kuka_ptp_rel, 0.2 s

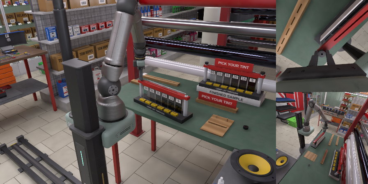R joints 24 16 44 126 -16 44 78, 413 102 165, 0 0 -100, -73 -68 0, 26. Torso joints 564. Base. Camera -654 -767 715, 69 58 -43, 63 -78 -4

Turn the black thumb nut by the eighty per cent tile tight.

PTP_REL {A1 -0.83, A2 -0.28, A3 -1.06, A4 -0.01, A5 0.58, A6 -0.02, A7 14.58}
GRIP(19.1)
